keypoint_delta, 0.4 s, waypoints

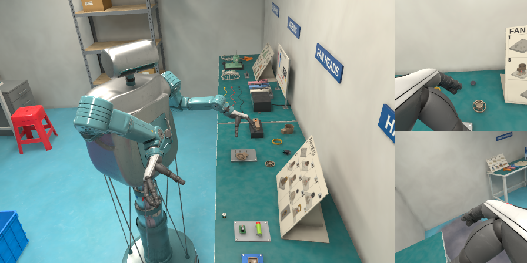R -136 653 753, 65 55 -53, -66 6 -75, 96, tips 15 -12 123, 21 106 124, 4 106 125. L 205 843 1425, 20 86 -47, -92 0 -39, 96, tips 15 12 123, 24 -105 124, 6 -106 126. Base. Camera 1045, -3 50 87, 100 7 0

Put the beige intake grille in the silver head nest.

R509605496496507501495506501 L500598500501501499501501499t500500500i500500500m500500500 B500500500
